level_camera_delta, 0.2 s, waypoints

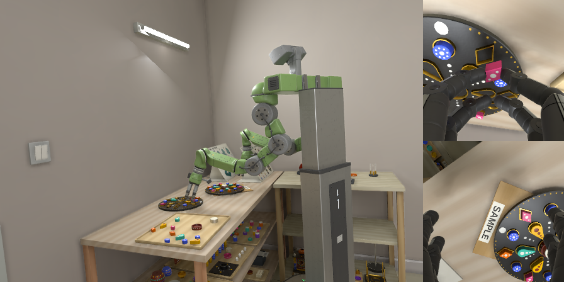R 225 379 1966, 0 100 0, -80 0 -60, 126, tips 18 -74 147, 18 74 147, -18 74 147, -18 -74 147. L -156 436 1645, -38 92 1, -6 -1 -100, 14, tips 18 14 146, 18 -16 146, -18 -10 144, -18 9 144. Base. Camera 497, -1 7 100, 100 7 0

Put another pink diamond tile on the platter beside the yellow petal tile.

R500500500500500500500 L505506513501503500486t500497499i500505498m500498501r500502501 B501500499
